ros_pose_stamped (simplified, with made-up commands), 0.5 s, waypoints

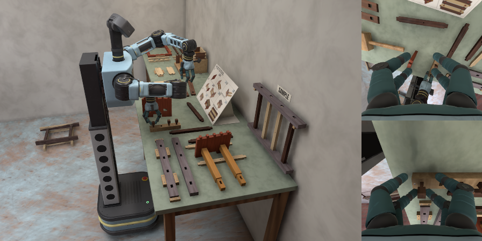R 220 -14 57, 1 -18 -98, 100 5 1, 52, tips 18 -34 131, 19 34 131, -19 14 129, -19 -15 130. L 459 80 292, -3 12 -99, 28 -95 -12, 42, tips 19 29 131, 19 -29 131, -19 -29 131, -19 29 131. Base. Camera 115 -1537 1010, 16 83 -53, 98 -19 0
right_pose: {position: {x: 0.2205, y: -0.0142, z: 0.0567}, orientation: {x: 0.687, y: 0.720, z: -0.061, w: 0.068}}
right_gripper: {position: 0.0517}
right_thumb: {thumb_x: 0.0185, thumb_y: -0.0341, thumb_z: 0.1310}
right_index: {index_x: 0.0186, index_y: 0.0337, index_z: 0.1309}
right_middle: {middle_x: -0.0186, middle_y: 0.0141, middle_z: 0.1293}
right_ring: {ring_x: -0.0186, ring_y: -0.0148, ring_z: 0.1298}
left_pose: {position: {x: 0.4593, y: 0.0804, z: 0.2921}, orientation: {x: -0.988, y: -0.142, z: 0.009, w: 0.061}}
left_gripper: {position: 0.0417}
left_thumb: {thumb_x: 0.0186, thumb_y: 0.0291, thumb_z: 0.1313}
left_index: {index_x: 0.0186, index_y: -0.0289, index_z: 0.1307}
left_middle: {middle_x: -0.0186, middle_y: -0.0290, middle_z: 0.1312}
left_ring: {ring_x: -0.0186, ring_y: 0.0288, ring_z: 0.1308}
base: {forward: 0.0000, left: 0.0000, turn_left: 0.000}

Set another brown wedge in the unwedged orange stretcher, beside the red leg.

right_pose: {position: {x: 0.2366, y: -0.0323, z: 0.1248}, orientation: {x: 0.689, y: 0.718, z: -0.066, w: 0.067}}
right_gripper: {position: 0.0522}
right_thumb: {thumb_x: 0.0185, thumb_y: -0.0344, thumb_z: 0.1310}
right_index: {index_x: 0.0186, index_y: 0.0341, index_z: 0.1310}
right_middle: {middle_x: -0.0186, middle_y: -0.0018, middle_z: 0.1224}
right_ring: {ring_x: -0.0186, ring_y: 0.0008, ring_z: 0.1230}
left_pose: {position: {x: 0.4595, y: 0.0799, z: 0.2920}, orientation: {x: -0.988, y: -0.142, z: 0.007, w: 0.060}}
left_gripper: {position: 0.0421}
left_index: {index_x: 0.0186, index_y: -0.0298, index_z: 0.1307}
left_middle: {middle_x: -0.0186, middle_y: -0.0293, middle_z: 0.1312}
left_ring: {ring_x: -0.0186, ring_y: 0.0291, ring_z: 0.1307}
base: {forward: 0.0002, left: -0.0005, turn_left: 0.000}
